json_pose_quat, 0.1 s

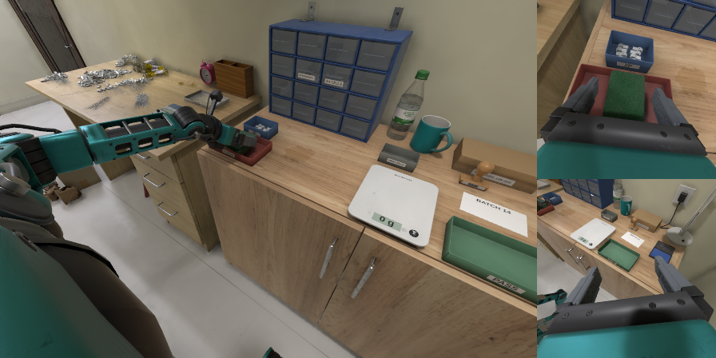R 365 -342 256, 75 43 -51, 60 -76 24, 94. L 562 470 43, 81 0 -59, 0 -100 0, 93. Camera 108 47 428, 61 42 -68, 57 -82 0
{"right": {"position": [0.365, -0.342, 0.256], "rotation": [0.058, -0.799, -0.338, -0.494], "gripper": 0.094}, "left": {"position": [0.562, 0.470, 0.043], "rotation": [0.000, 0.891, -0.002, 0.454], "gripper": 0.093}}

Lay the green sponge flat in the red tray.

{"left": {"position": [0.548, 0.469, 0.085], "gripper": 0.094}}
